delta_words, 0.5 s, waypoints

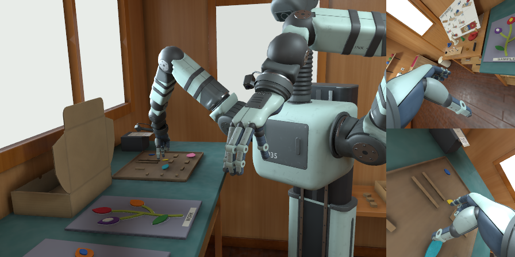R -151 431 1472, -2 98 -18, 16 18 97, 51, tips 13 -4 104, 13 83 106, 6 36 62, -8 34 55. L 87 183 584, 0 100 0, 72 0 69, 81, tips 13 10 103, 18 -89 104, 3 -89 105, -11 -90 102. Base. Camera 475, -1 21 98, 100 3 0

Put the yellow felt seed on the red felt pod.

R right 8 up 4 away 18 tipaway 4 ccw 7 close 14t500511488i500491490m500500500r500500499 L right 0 tipaway 0 B500500500
